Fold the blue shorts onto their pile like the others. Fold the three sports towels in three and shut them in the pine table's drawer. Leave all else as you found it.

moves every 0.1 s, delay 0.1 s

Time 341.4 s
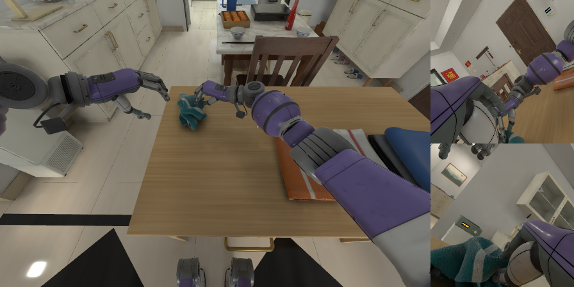C554 R485601373436574521429433523000t515537626i522553626m505552626r487547622e558570293 L462569330541587528429550451056t515489624i521418625m504418625r487417622e379536248 E500554

R504468497499503499500
R505459496499504498500
R506456495499505498500e532481502
R506456495499505499500e531477503
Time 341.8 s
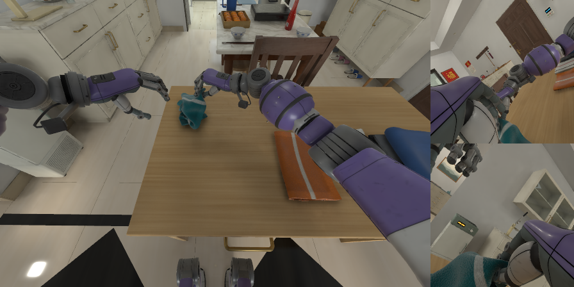C554 R486588372440576523429435527000t515537626i522553626m505552626r487547622e567568292 L462569330541587528429550451056t515489624i521418625m504418625r487417622e379536248 E500554

R508455495500506500500
R508456494500506500500
R508455494500507500500
R508456494499507500500
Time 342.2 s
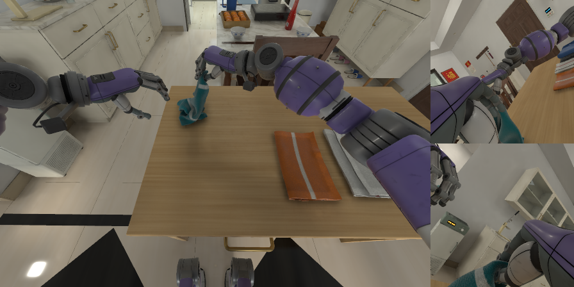C554 R490569370442577528431436533000t515537626i522553626m505552626r487547622e579558293 L462569330541587528429550451056t515489624i521418625m504418625r487417622e379536248 E500554

R509456494499507500500e523464499
R509456493500507500500e521461499
R509455493500507501500e518462498
R509456493500507501500
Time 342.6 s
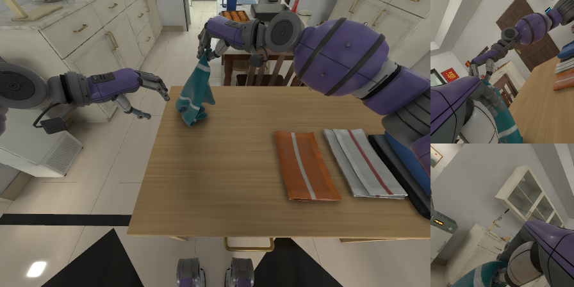C554 R493552367446577534435436540000t515537626i522553626m505552626r487547622e588544293 L462569330541587528429550451056t515489624i521418625m504418625r487417622e379536248 E500554

R508457494500507500500
R508457494500507500500
R507455494500507501500
R508455494500507501500e506476496
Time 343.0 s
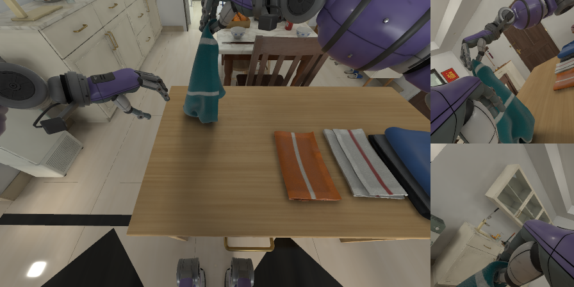C554 R497534365449576540439435546000t515537626i522553626m505552626r487547622e593532292 L462569330541587528429550451056t515489624i521418625m504418625r487417622e379536248 E500554

R507456494500507501500
R506457494500507501500
R506456494501507501500
R506455494501508501500
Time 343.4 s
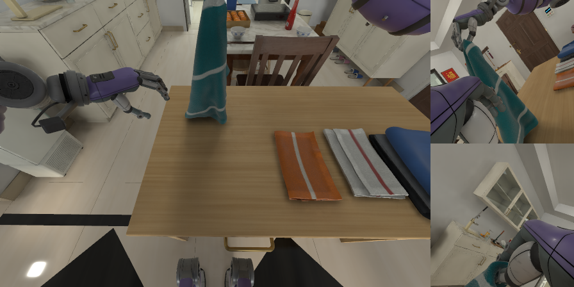C554 R500516363452575545445434552000t514538626i522553626m505552626r487547622e595522290 L462568330541587528429550451056t515489624i521418625m504418625r487417622e379536248 E500554

R506456494501508500500
R505457494500507500500e497476497
R505465495500505500500e497478497
R504475496500504501500e498483497
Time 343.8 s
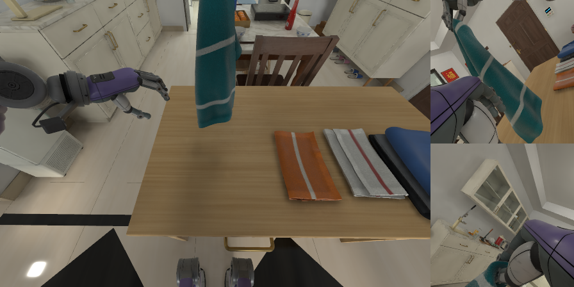C554 R502498360457575550451434557000t514538626i522553626m505552626r487547622e594514290 L462569330541587528429550451056t515489624i521418625m504418625r487417622e379536248 E500554

R502488498e499494499
Re499498500
hold
hold
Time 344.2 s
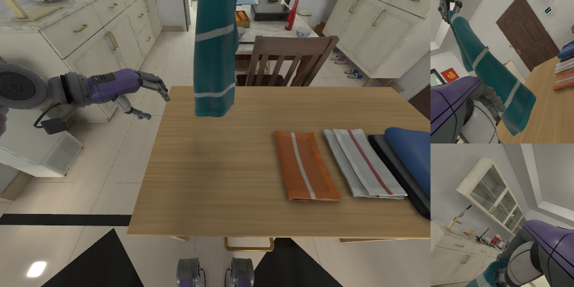C554 R503494360457575551453433558000t514538626i522553626m505552626r487547622e593510289 L462569330541587528429550451056t515489624i521418625m504418625r487417622e379536248 E500554

hold
hold
hold
hold
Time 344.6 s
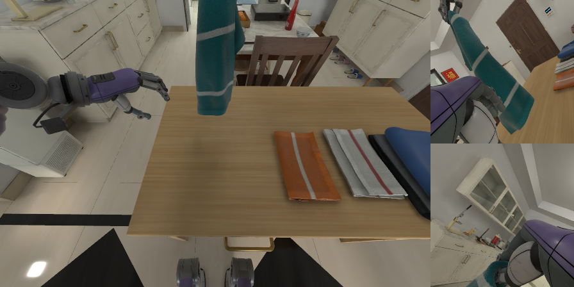C554 R503494360457575551453433558000t514538626i522553626m505552626r487547622e593510289 L462569330541587528429550451056t515489624i521418625m504418625r487417622e379536248 E500554

hold
hold
hold
hold
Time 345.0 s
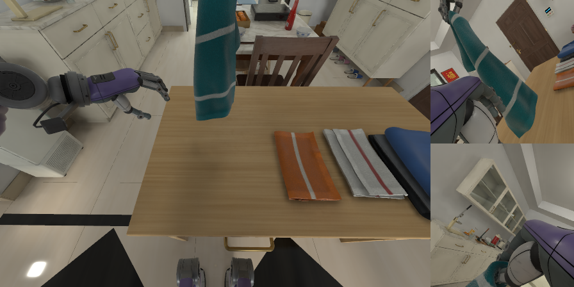C554 R503494360457575551453433558000t514538626i522553626m505552626r487547622e593510289 L462569330541587528429550451056t515489624i521418625m504418625r487417622e379536248 E500554

hold
hold
hold
hold
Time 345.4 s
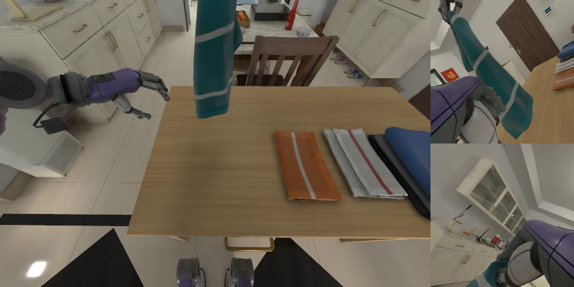C554 R503494360457575551453433558000t514538626i522553626m505552626r487547622e593510289 L462569330541587528429550451056t515489624i521418625m504418625r487417622e379536248 E500554

hold
hold
hold
hold
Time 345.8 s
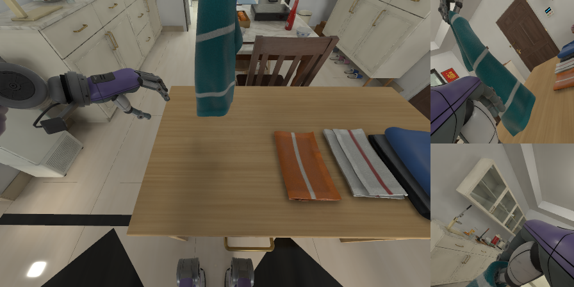C554 R503494360457575551453433558000t514538626i522553626m505552626r487547622e593510289 L462569330541587528429550451056t515489624i521418625m504418625r487417622e379536248 E500554

hold
hold
hold
hold
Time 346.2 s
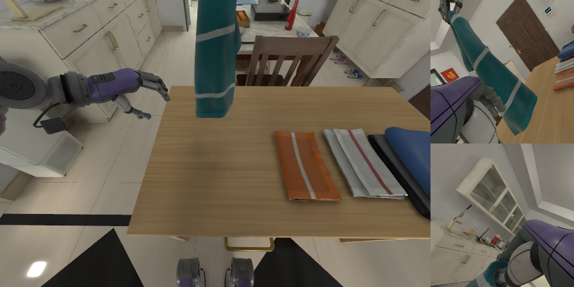C554 R503494360457575551453433558000t514538626i522553626m505552626r487547622e593510289 L462569330541587528429550451056t515489624i521418625m504418625r487417622e379536248 E500554

hold
hold
hold
hold
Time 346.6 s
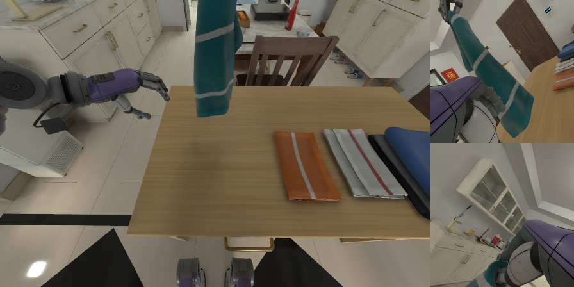C554 R503494360457575551453433558000t514538626i522553626m505552626r487547622e593510289 L462569330541587528429550451056t515489624i521418625m504418625r487417622e379536248 E500554

hold
hold
hold
hold
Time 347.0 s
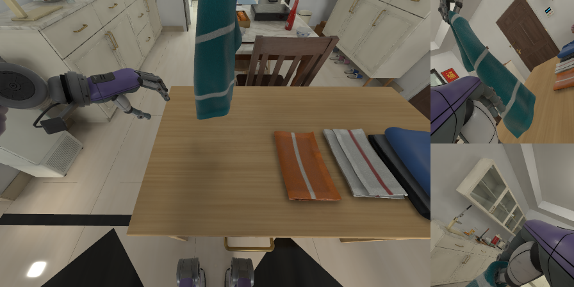C554 R503494360457575551453433558000t514538626i522553626m505552626r487547622e593510289 L462569330541587528429550451056t515489624i521418625m504418625r487417622e379536248 E500554

hold
hold
hold
hold
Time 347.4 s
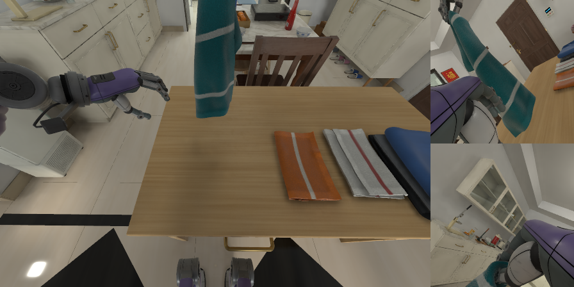C554 R503494360457575551453433558000t514538626i522553626m505552626r487547622e593510289 L462569330541587528429550451056t515489624i521418625m504418625r487417622e379536248 E500554

hold
hold
hold
hold
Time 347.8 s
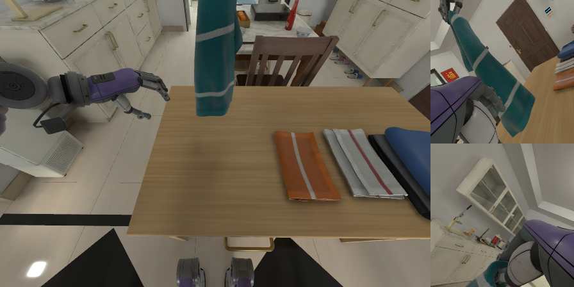C554 R503494360457575551453433558000t514538626i522553626m505552626r487547622e593510289 L462569330541587528429550451056t515489624i521418625m504418625r487417622e379536248 E500554

hold
hold
hold
hold
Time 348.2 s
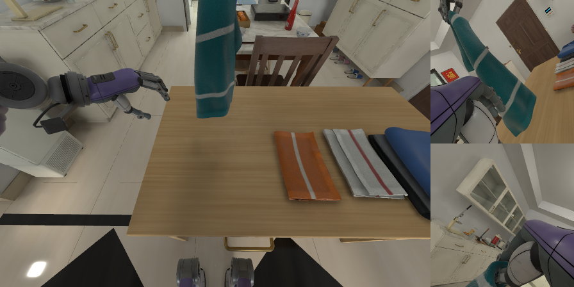C554 R503494360457575551453433558000t514538626i522553626m505552626r487547622e593510289 L462569330541587528429550451056t515489624i521418625m504418625r487417622e379536248 E500554

hold
hold
R501499500500502500500 L500500500499498498500t500501500i500499500
R501498500499505499500 L500500499498496496500
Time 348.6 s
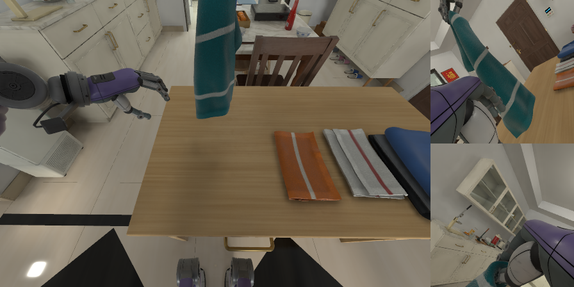C554 R503494360457575551453433558000t514538626i522553626m505552626r487547622e593510289 L462569330541587528429550451056t515489624i521418625m504418625r487417622e379536248 E500554

R502498499498507499500 L499501499496493494500
R502498498498509499500 L499501499495492492500m500499500r500499500
R503498498498509499500 L500501499495491491500
R502497499497510499500 L500502499495491491500
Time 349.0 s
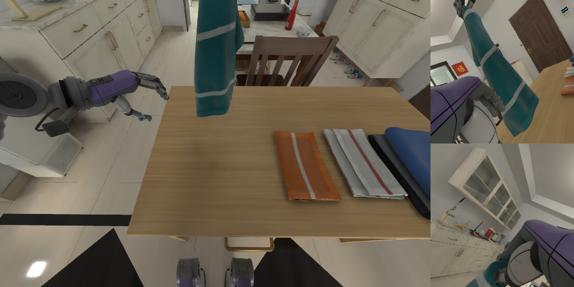C554 R504493360464576554459435564000t514538626i522553626m505552626r487547622e592508289 L462569330547584528439553441057t515489624i521417625m504417625r487417622e378535246 E500554

R502497499497510499500 L499502499496491491500
R502497498498510499500 L499502499495491492500t500501500
R503498498498509499500 L499502499495490492500
R503498499498509499500 L500501499495491491500
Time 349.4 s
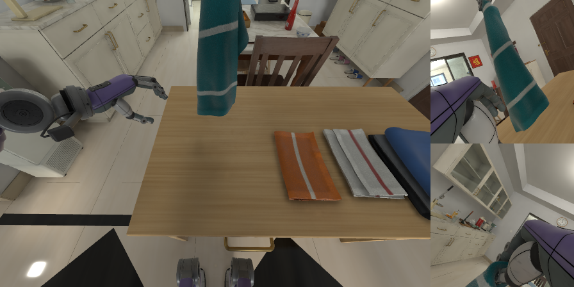C554 R505492359472578556467438571000t514538626i522553626m505552626r487547622e590504289 L462570329553580529454555430058t515490624i521417625m504417625r487416622e378535244 E500554

R502498499497509498500 L500502498495491491500
R502498499497509498500 L500502498495491491500i500499500m500499500r500499500
R502498499497510499500 L499502499495491491500
R503498499498510499500 L499502499495491491500
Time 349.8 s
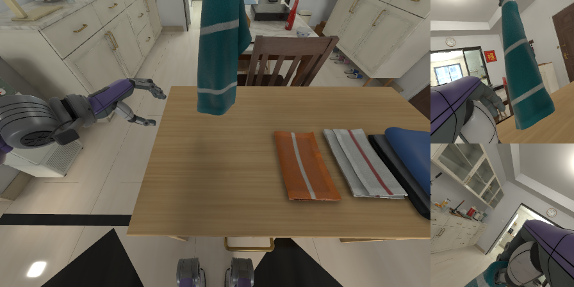C554 R507492359481581555475441577000t514538626i522553626m505552626r487547622e587501290 L462570329559575531470555422058t515490624i521417625m504416625r487416622e377536241 E500554

R502497499498510499500 L500502500495490491500
R502498499497509499500e491488499 L500502500495490491500t500501500
R502498500497509499500 L499502500495490491500
R502498499498510499500 L499502500495491491500
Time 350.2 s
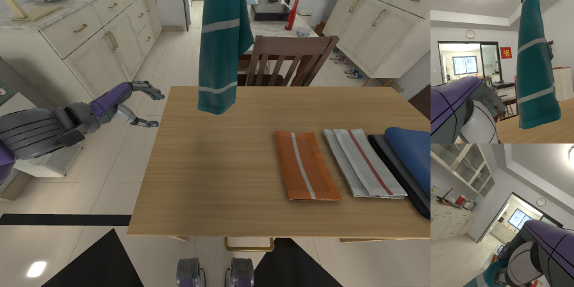C554 R508491358488583555484444581000t514538626i522552626m505552626r487547622e583497290 L462571328563570533486552416059t515490624i521416625m504416625r487415622e377541239 E500554

R502498499498510499500 L500503499495491491500e501508497
R502498499497510499500 L500502499495491491500
R502498500497510500500 L500502499495490491500
R502498499498510500500 L500503500495491492500i500499500m500499500r500499500
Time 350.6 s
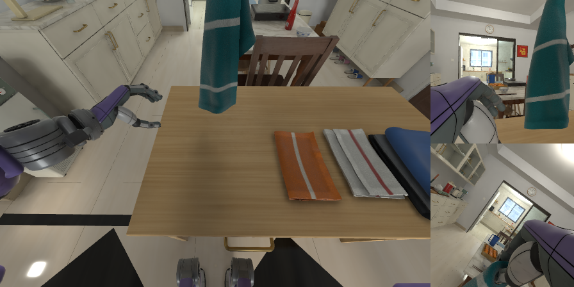C554 R509490358498585552496448585000t514538626i522552626m505552626r487547622e578493290 L462571328567564537505546411060t515491624i521416625m504416625r487415622e378544237 E500554

R502498499498510500500 L500503500495491492500
R502498500498510501500 L501503500495491491500
R502498500498510501500 L501503499495491491500
R502499499498510500500 L501503499495491492500
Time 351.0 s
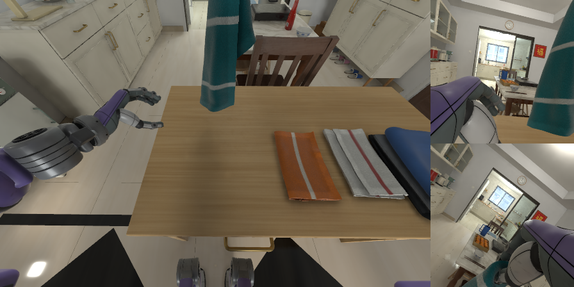C554 R510490358504587550509450586000t513538626i522552626m505552626r487547622e573490290 L462572328570558542522538410060t515491624i521415625m504415625r487415622e379549236 E500554

R502498499498510500500 L502503499495491491500
R502498500498510501500 L502504499495490491500
R502498500498510501500e487491498 L502504499495491491500
R502499500498510500500 L502503499495491492500
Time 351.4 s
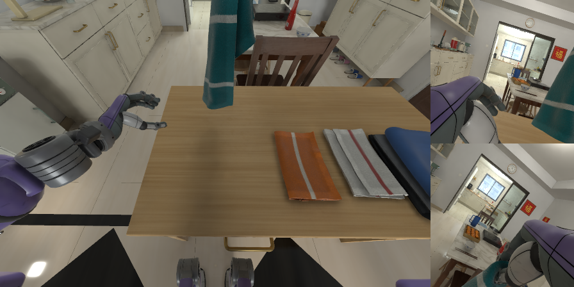C554 R511489357510588547520452586000t513538625i522552626m505552626r487547622e568488291 L463573328571553547536529411061t515491624i521415625m504415625r487415622e381556235 E500554

R502498499498511500500 L501503500495491492500
R502499500498511501500t509547472 L502504500495491492500t500501500
R502498500498510501500 L502504499495491491500
R502498500498510500500 L502504499495490491500
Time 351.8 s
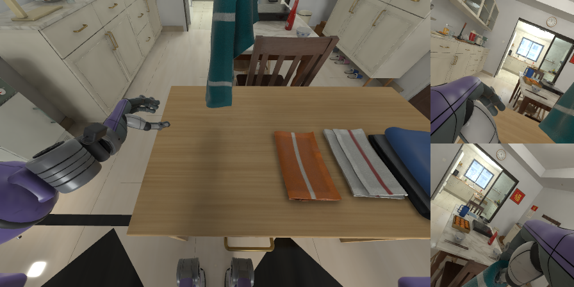C554 R513489357516589542535455583000t512539625i522552626m505553626r487547622e562485290 L464575328570548553552516416061t515491624i521415625m504415625r487415622e384564235 E500554

R502498499498510500500 L502504499495490491500
R501499500498510500500 L503504499495491492500
R502499500498508501500 L502504500496493493500
R501499500498506501500 L501502500497495495500
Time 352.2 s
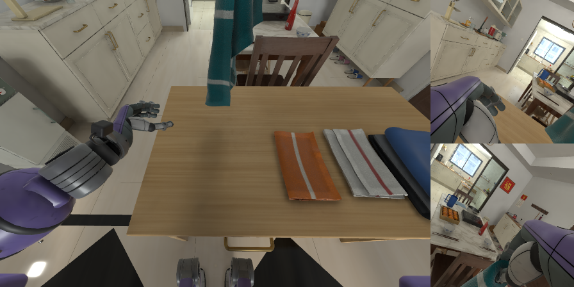C554 R513488357521591536546458578000t511539625i522552626m505553626r487547622e556484290 L464576328568543559564503423061t515492624i521415625m504415625r487415622e389572236 E500554

hold
L501500500
hold
hold
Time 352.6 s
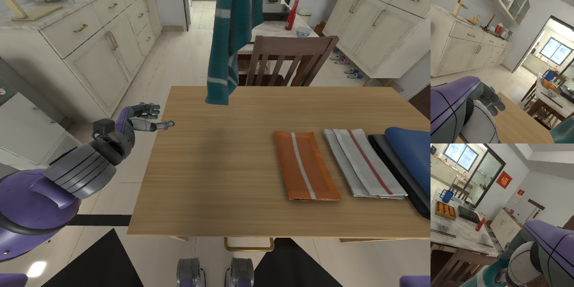C554 R514488357522591534549459577000t511539625i522551626m505553626r487547622e554483290 L465577328568542560566500425061t515492624i521415625m504415625r487415622e391575236 E500554

hold
hold
hold
hold
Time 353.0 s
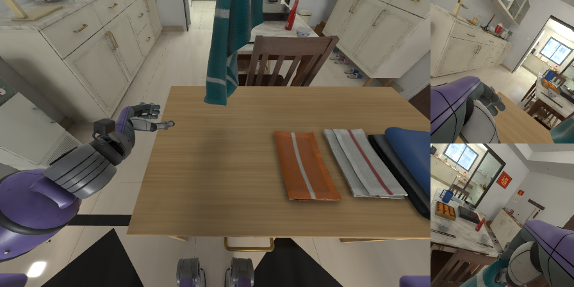C554 R514488357522591534549459577000t511539625i522551626m505553626r487547622e554483290 L465577328568542560566500425061t515492624i521415625m504415625r487415622e391575236 E500554

hold
hold
hold
hold
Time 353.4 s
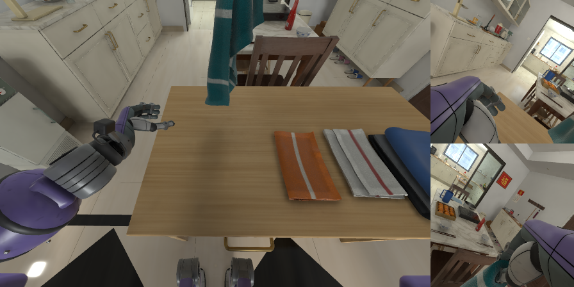C554 R514488357522591534549459577000t511539625i522551626m505553626r487547622e554483290 L465577328568542560566500425061t515492624i521415625m504415625r487415622e391575236 E500554

hold
hold
hold
hold
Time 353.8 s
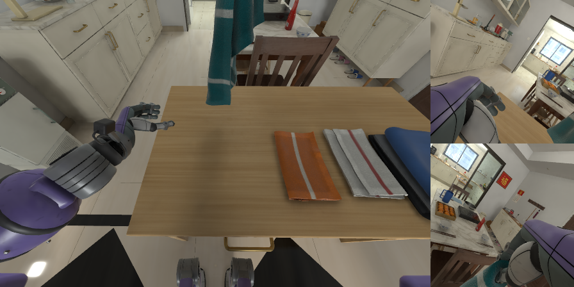C554 R514488357522591534549459577000t511539625i522551626m505553626r487547622e554483290 L465577328568542560566500425061t515492624i521415625m504415625r487415622e391575236 E500554

hold
hold
hold
hold
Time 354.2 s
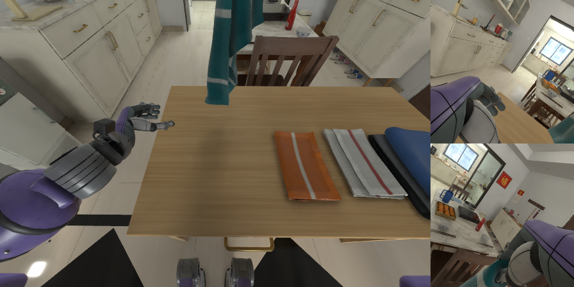C554 R514488357522591534549459577000t511539625i522551626m505553626r487547622e554483290 L465577328568542560566500425061t515492624i521415625m504415625r487415622e391575236 E500554

hold
hold
hold
hold
